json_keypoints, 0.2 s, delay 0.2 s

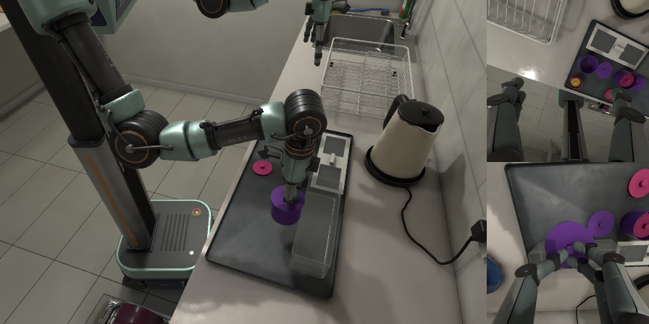R 511 -376 160, 0 0 -100, 31 95 0, 0, tips 0 -8 145, 12 15 147, -12 3 144. L 618 88 291, 0 0 -100, 0 -100 0, 126, tips 0 75 145, 12 -74 147, -12 -74 147. Base. Camera 401 -802 726, 0 69 -73, 100 0 0
{"right": {"points": [510.5, -375.7, 280.4, 507.7, -385.2, 160.3, 513.9, -366.2, 160.4], "thumb": [0.0, -8.0, 144.9], "index": [11.5, 15.1, 147.3], "middle": [-11.5, 2.7, 144.4]}, "left": {"points": [618.6, 87.5, 411.1, 618.4, 14.7, 291.0, 618.4, 160.8, 291.2], "thumb": [0.0, 75.1, 145.4], "index": [11.5, -74.1, 146.5], "middle": [-11.5, -74.1, 146.5]}, "base": [0.0, 0.0, 0.000]}

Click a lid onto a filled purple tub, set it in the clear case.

{"right": {"points": [557.9, -395.9, 296.6, 554.8, -405.3, 176.6, 561.0, -386.3, 176.6], "thumb": [0.0, -1.2, 141.9], "index": [11.5, 5.4, 144.1], "middle": [-11.5, 1.8, 144.1]}, "left": {"points": [618.8, 87.6, 411.0, 618.6, 14.8, 290.8, 618.5, 160.9, 291.1]}, "base": [0.0, -0.1, 0.000]}
